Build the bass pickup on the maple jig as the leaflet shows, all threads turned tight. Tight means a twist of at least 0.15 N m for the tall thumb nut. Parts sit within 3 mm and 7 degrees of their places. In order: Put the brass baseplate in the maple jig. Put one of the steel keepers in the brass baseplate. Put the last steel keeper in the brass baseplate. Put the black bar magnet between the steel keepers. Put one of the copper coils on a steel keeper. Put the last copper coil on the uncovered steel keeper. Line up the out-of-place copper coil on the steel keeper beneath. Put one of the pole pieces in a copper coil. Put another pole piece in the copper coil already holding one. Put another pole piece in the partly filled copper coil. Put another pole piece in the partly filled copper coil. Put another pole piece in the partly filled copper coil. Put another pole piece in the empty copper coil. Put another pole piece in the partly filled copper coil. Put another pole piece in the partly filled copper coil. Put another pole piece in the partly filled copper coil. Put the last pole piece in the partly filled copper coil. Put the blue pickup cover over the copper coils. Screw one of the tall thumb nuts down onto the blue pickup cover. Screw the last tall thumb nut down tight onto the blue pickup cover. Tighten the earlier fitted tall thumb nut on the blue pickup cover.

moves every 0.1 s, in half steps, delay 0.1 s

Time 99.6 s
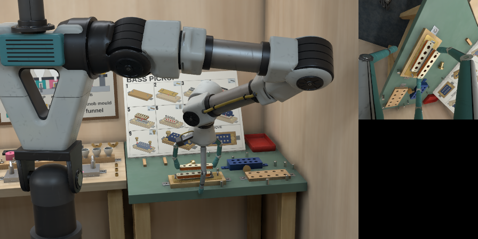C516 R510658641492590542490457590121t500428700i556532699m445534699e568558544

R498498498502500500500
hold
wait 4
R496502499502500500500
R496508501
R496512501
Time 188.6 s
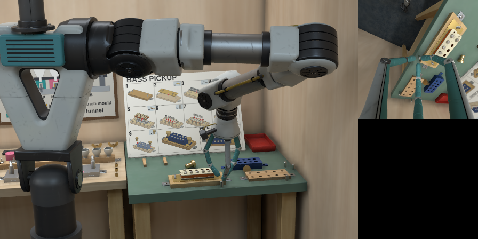C516 R529657633497597526489474596017t500485699i513507699m487507699e568550538

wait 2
R495516505
R494532509
R494540511
R494536509
R497522505
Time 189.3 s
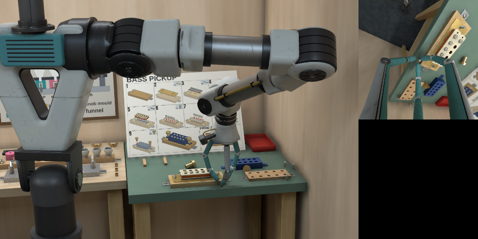C516 R528662634497597526488474596017t500485699i513507699m487507699e568553542

hold
hold
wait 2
Ri498499501m502499501
hold
Ri497499500m503498500
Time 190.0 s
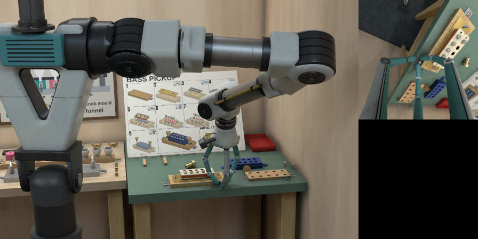C516 R528664635497597526488474596015t500485699i511506700m489507700e568554542

Ri496498499m504498499
hold
Ri497498500m504498500
Rm504498499
Ri497499500m505498499
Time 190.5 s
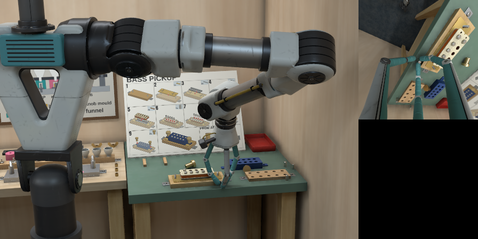C516 R528664635497597526488474596012t500485699i510505700m491505700e568554542

Ri495499499m506498498
Ri494499499
Ri493500498m506499498
Ri493500498m507500498
hold
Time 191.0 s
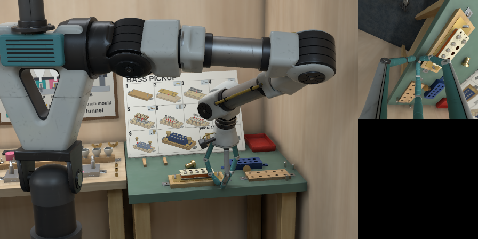C516 R528664635497597526488474596011t500485699i509505700m491504700e568554542

hold
R498484498
R498468502
R506454521498502498500
R515452546496502499500
